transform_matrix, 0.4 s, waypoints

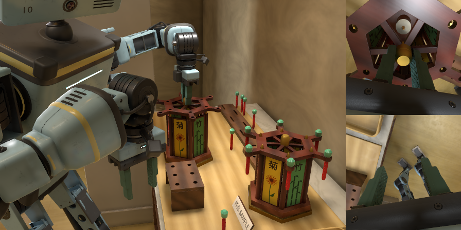R 411 -218 265, 0 0 -100, -48 -88 0, 52. L 327 334 246, -1 0 -100, 68 -73 -1, 23. Base. Camera 692 -734 683, -34 85 -40, 93 35 -3
right matrix: 0.878 -0.478 -0.002 0.411 -0.478 -0.878 -0.005 -0.218 0.000 0.005 -1.000 0.265; gripper: 0.052
left matrix: 0.733 0.680 -0.013 0.327 0.680 -0.733 -0.002 0.334 -0.010 -0.007 -1.000 0.246; gripper: 0.023
base: 0.000 0.000 0.000

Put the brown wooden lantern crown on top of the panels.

right matrix: 0.878 -0.478 -0.003 0.411 -0.478 -0.878 -0.005 -0.218 0.000 0.005 -1.000 0.266
left matrix: 0.733 0.680 -0.012 0.327 0.680 -0.733 -0.002 0.334 -0.010 -0.007 -1.000 0.230; gripper: 0.000
